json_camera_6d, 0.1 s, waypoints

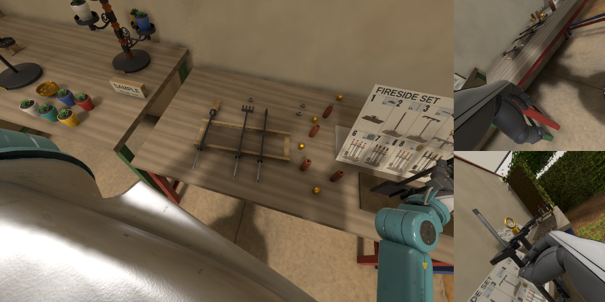R 511 36 429, 41 -69 59, 91 33 -25, 4, tips 16 35 124, 22 54 125, 4 54 125. L -349 216 671, 0 52 85, -54 72 -44, 49, tips 15 -15 124, 21 -79 126, 4 -79 125. Base. Head 33 59. Camera 1296, 0 -52 -85
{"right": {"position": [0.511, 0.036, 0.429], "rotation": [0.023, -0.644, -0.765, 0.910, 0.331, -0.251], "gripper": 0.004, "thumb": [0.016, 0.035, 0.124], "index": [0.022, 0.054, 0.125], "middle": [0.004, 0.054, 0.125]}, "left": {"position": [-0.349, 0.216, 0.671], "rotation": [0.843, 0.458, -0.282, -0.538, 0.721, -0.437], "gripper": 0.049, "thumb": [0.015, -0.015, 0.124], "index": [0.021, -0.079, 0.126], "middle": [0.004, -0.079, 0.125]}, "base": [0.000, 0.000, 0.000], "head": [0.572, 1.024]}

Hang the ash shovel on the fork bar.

{"right": {"position": [0.512, 0.036, 0.430], "rotation": [0.024, -0.644, -0.764, 0.910, 0.332, -0.251], "gripper": 0.012, "thumb": [0.016, 0.030, 0.124], "index": [0.022, 0.060, 0.125], "middle": [0.004, 0.060, 0.125]}, "left": {"position": [-0.349, 0.215, 0.670], "rotation": [0.843, 0.458, -0.282, -0.538, 0.721, -0.437], "gripper": 0.049, "thumb": [0.015, -0.014, 0.124], "index": [0.021, -0.079, 0.126], "middle": [0.004, -0.079, 0.125]}, "base": [0.000, 0.000, 0.000], "head": [0.572, 1.024]}
